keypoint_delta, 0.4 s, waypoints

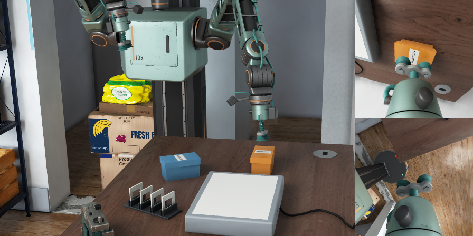R -182 316 1959, 15 99 -3, -33 2 -94, 40. L 238 561 1693, 4 98 -17, 33 15 93, 0. Camera 1386, -1 28 96, 100 3 0

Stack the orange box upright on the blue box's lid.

R500500500 L504533472492502542495508540
